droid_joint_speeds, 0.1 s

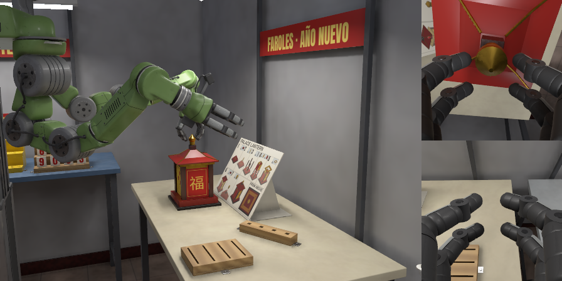R joints 45 -27 93 63 68 -98 86, 547 -447 436, 87 0 -50, 0 -100 0, 18, tips 18 -17 147, 18 17 146, -18 17 146, -18 -17 147. L joints 9 41 51 16 52 -136 46, 655 290 296, 0 0 -100, -100 -6 0, 41, tips 19 28 146, 18 -29 146, -18 -29 146, -18 28 146. Torso joints 794. Base. Camera 136 -1402 576, 34 93 -17, 94 -34 -2

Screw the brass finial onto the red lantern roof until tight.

[0.00, 0.01, 0.01, -0.01, 0.00, -0.01, 0.01, 0.86, 0.000, 0.000, 0.000, 0.000, 0.000, 0.000, 0.000, 0.000, 0.000, 0.000, 0.000, 0.000, -0.04, -0.25, 0.56, -0.39, -0.15, 0.20, 1.94, 0.67, 0.000, 0.000, 0.000, 0.000, 0.000, 0.000, 0.000, 0.000, 0.000, 0.000, 0.000, 0.000, -0.004, 0.000, 0.000, 0.00]
